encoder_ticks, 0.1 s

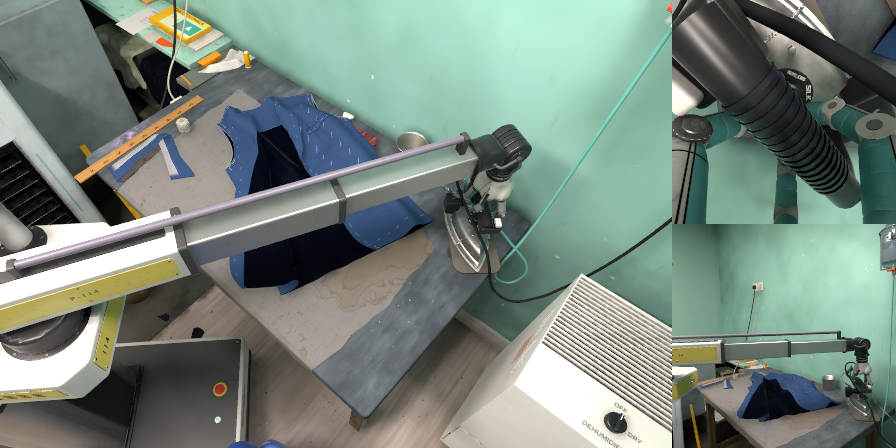R joints -17 275 275 2 -83 -94, 1022 302 921, 10 7 -99, -36 93 3, 33, tips 0 -28 148, 24 12 145, -15 12 145. Torso joints 684. Camera 568 -353 1840, 5 56 -83, 100 -7 1
1857,275,275,2071,1099,975,33,0,-28,148,24,12,145,-15,12,145,684

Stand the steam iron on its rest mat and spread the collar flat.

1854,274,274,2066,1097,978,79,0,-45,147,48,29,146,-39,23,146,683
